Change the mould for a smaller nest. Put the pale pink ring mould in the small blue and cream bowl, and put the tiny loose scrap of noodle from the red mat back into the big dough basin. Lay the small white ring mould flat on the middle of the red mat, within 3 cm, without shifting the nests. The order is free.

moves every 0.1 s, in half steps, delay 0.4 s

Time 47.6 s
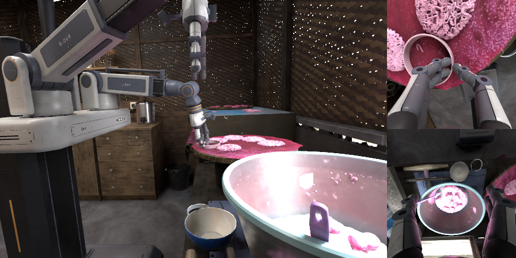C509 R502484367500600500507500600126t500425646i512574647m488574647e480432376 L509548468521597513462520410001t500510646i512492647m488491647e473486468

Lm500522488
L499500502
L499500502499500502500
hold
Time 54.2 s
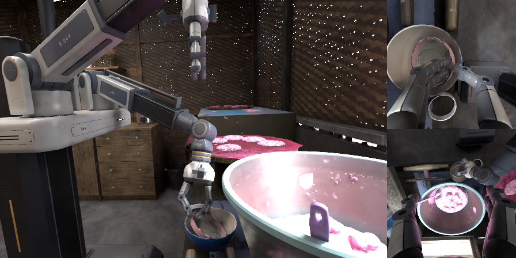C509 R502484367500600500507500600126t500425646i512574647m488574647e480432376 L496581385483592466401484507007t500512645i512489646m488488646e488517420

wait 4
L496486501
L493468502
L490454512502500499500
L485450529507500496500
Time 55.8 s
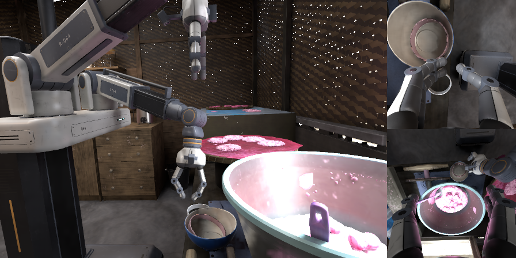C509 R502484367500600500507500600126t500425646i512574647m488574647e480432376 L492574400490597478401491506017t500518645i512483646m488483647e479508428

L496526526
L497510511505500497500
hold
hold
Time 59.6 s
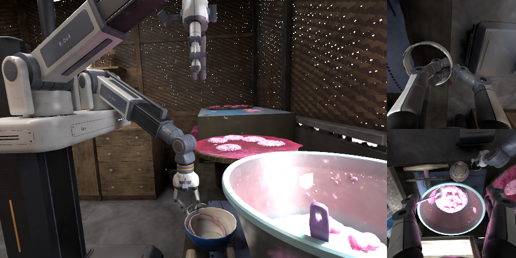C509 R502484367500600500507500600126t500425646i512574647m488574647e480432376 L490597421500600500400500506000t500507645i512492646m488492647e472526434

L464418550511508503500
L455414553516510503500
L448414549518512503500
L448410543519512499500
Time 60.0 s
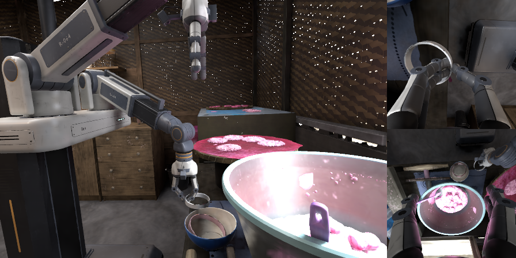C509 R502484367500600500507500600126t500425646i512574647m488574647e480432376 L487584425499600503400499509000t500507645i512492646m488492647e469515437

L456406537520512497500
L477402535516510494500
L506402535511510493500
L538412541504506493500
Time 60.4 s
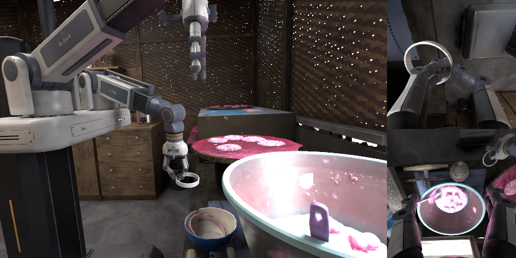C509 R502484367500600500507500600126t500425646i512574647m488574647e480432376 L478567435499599514401497516000t500507645i512492646m488492647e459500442

L562426546500504492500
L579444551498500493500
L586456555495498496500
L592468557492498498500
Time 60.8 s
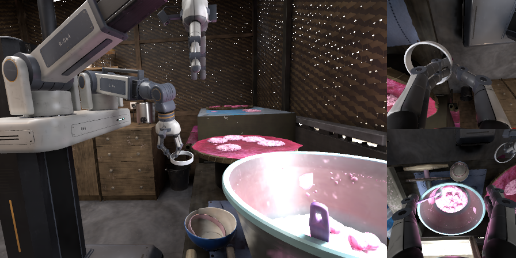C509 R502484367500600500507500600126t500425646i512574647m488574647e480432376 L476550442504598521403499522000t500507645i512492646m488492647e454489444

L594476557492496498500
L594482555492494498500
L595486553490494499500
L597490554489494501500
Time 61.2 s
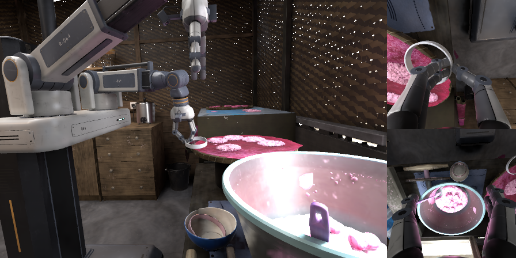C509 R502484367500600500507500600126t500425646i512574647m488574647e480432376 L495539454507598518402503522000t500507645i512492646m488492647e468478455

L597494554489492501500
L597498552491492503500
L598500550491492503500
L596504548490490505500
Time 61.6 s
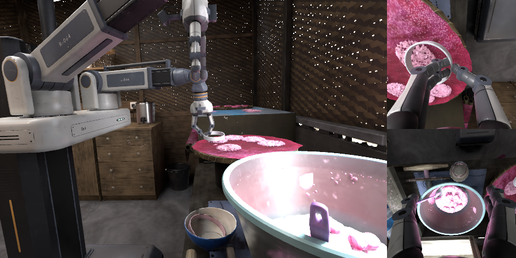C509 R502484367500600500507500600126t500425646i512574647m488574647e480432376 L514536465506599511402504517000t500507645i512492646m488492647e487476465

L589506543490490505500
L571506534491492503500
L549504523493496502500t500473483m500525486
R498496501 L524502511498498499500
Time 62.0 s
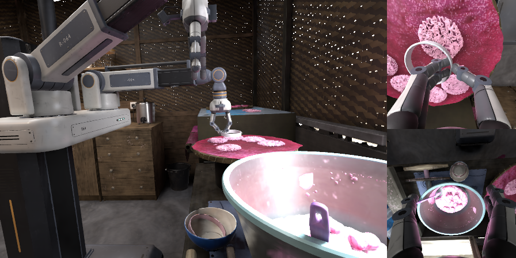C509 R502484367500600500507500600126t500425646i512574647m488574647e480432376 L534536475502600505401502511000t500507645i512492646m488492647e508476476

hold
hold
L498496501
L498500501
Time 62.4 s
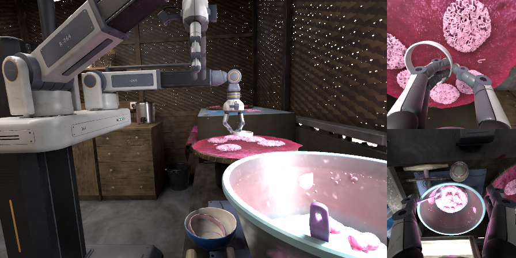C509 R503484367500600500507500600126t500425646i512574647m488574647e480432376 L546538480499600500400499507000t500507645i512492646m488492647e521477482

L499516504500500494500
L499534504499500489500
L497540503501500490500
L498536501500500492500
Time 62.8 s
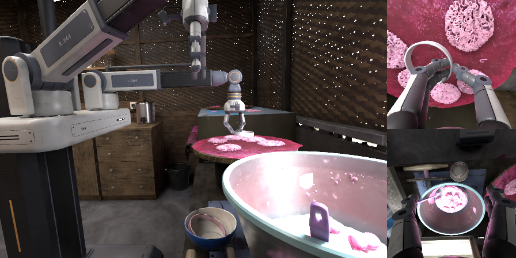C509 R503484367500600500507500600126t500425646i512574647m488574647e480432376 L546538480500600500400500507000t500507645i512492646m488492647e521477482

L498530501
L498526501
L499516502
hold
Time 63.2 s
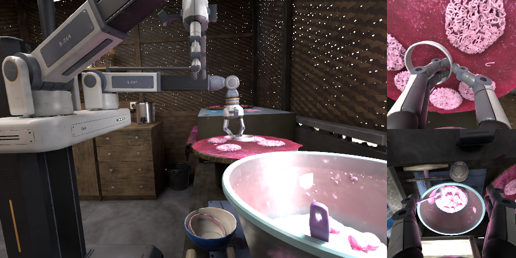C509 R502484367500600500507500600126t500425646i512574647m488574647e480432376 L546546481506600501400506507000t500507645i512492646m488492647e517483483

hold
hold
L498496499
hold
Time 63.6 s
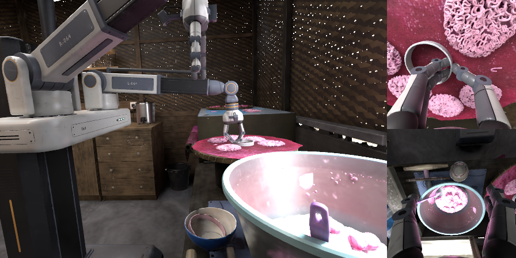C509 R503484367500600500507500600126t500425646i512574647m488574647e480432376 L546550481507600500400507507000t500507645i512492646m488492647e517487483

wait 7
R499506516500496500500t500508500i500492500m500492500 Lt500486493i500512495m500513494
R503514532500490500500t500512500i500488500m500488500 Lt500501500i500501500m500501500
R507524554500484500500t500511500i500489500m500489500 Lt500501500i500499500m500499500
R511530568500480500500t500509499i500490499m500490499 Lt500502500i500497500m500497500
R512536579501478498500t500507500i500489500m500489500 Lt500503499i500496499m500496499
R513538583501476498500t500506500i500489500m500489500 L498494501t500508500i500492500m500493500
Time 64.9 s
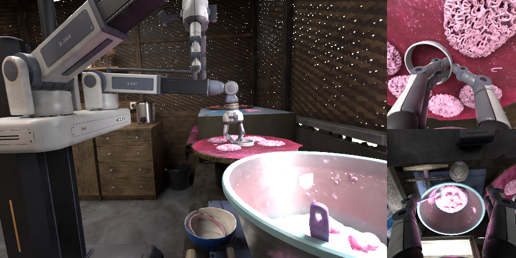C509 R503485369500600500505500600123t500429646i512569647m488569647e480433378 L546550481507600500400507507000t500508645i512492646m488491647e517487483

R512538585500474500500t500506500i500488500m500488500 L498478501t500508500m500494500
R514538586500474500500t500507500i500489498m500489498 L498456501i500496500
R515538584500474500500t500507500i500489494m500489494 L497432510500498500500i500499500
R515538584502474499500t500508500i500488488m500488488 L496418522499496502500
